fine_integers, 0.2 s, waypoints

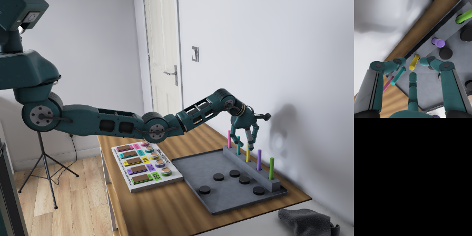R 787 1 121, 25 6 -97, -94 -24 -26, 37, tips 0 -27 153, 23 13 152, -23 13 152. Base. Camera 170 -941 618, 31 89 -32, 94 -34 -6
78650,82,12080,-23099,18015,-2415,3661,0,-2667,15254,2290,1322,15244,-2313,1335,15204,0,0,0

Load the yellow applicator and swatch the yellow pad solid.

78635,120,10457,-23042,18106,-2419,3060,0,-2478,15254,2043,1182,15195,-2087,1178,15155,5,0,0
